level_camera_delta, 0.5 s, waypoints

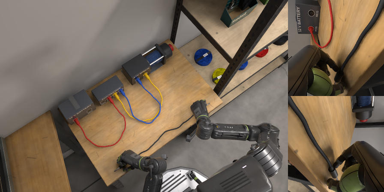R 309 1395 456, 54 75 39, -58 0 81, 14, tips 14 26 125, 15 66 126, 6 43 75, -10 40 67, -22 39 60. L -92 1395 170, -54 76 -37, 57 0 -82, 14, tips 15 -26 124, 15 -67 125, 6 -43 74, -10 -40 66, -22 -39 60. Base. Camera 1408, 1 94 35, 100 -1 0

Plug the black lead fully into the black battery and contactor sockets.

R500501500500500500491t501506500i500495500m500500500r500500500l500500500 L500502500500500500494t501496500i500504500m500500500r500500500l500501499 B500500500
